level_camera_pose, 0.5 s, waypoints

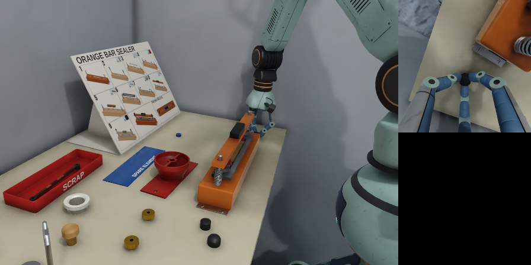R 221 413 1026, 0 100 0, -94 0 33, 17, tips 0 -16 146, 14 9 147, -14 8 146. Base. Camera 437, 3 38 92, 100 -7 0
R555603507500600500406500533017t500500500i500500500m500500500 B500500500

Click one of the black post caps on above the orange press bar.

R552583502501600500406501533002t500508496i488492493m512494494
